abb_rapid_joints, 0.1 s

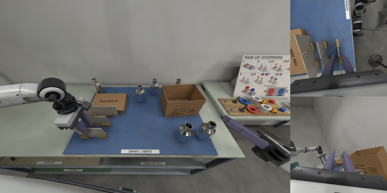R joints -35 64 9 105 -1 61 -91, 384 -266 1012, 45 86 22, 81 -30 -50, 30. L joints 106 79 -120 128 -96 78 -32, 333 335 873, 0 0 -100, -99 -15 0, 30. Torso joints 361. Base. Head 9 45. Camera 150 12 1333, 70 11 -71, 15 -99 0
T_ROB_R: MoveAbsJ [-35.4,64.4,9.2,105.3,-0.7,60.7,-91.2], vmax, fine, tool0;
T_ROB_R: g_MoveTo 30.2;
T_ROB_L: MoveAbsJ [106.5,78.7,-119.6,128.0,-95.8,77.8,-32.3], vmax, fine, tool0;
T_ROB_L: g_MoveTo 30.4;
Set_torso [361.4];
Set_base [0.0,0.0,0.0];
Set_head [8.8,45.1];

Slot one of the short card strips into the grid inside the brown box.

T_ROB_L: MoveAbsJ [105.7,78.9,-119.8,127.7,-96.3,76.6,-32.8], vmax, fine, tool0;
